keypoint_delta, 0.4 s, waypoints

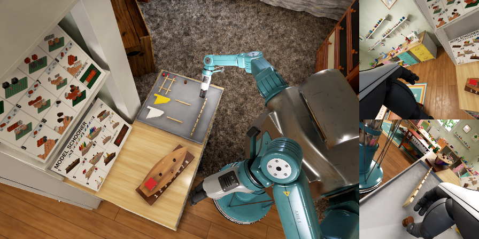R 161 1218 841, 0 100 1, -37 1 -93, 28, tips 15 26 125, 21 68 125, 4 68 125. L 89 603 110, 0 100 0, 94 0 33, 96, tips 15 12 123, 21 -106 124, 4 -106 125. Base. Camera 1273, 0 88 47, 100 0 0

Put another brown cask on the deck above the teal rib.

R500527501499501496502501505t500500500i500500500m500500500
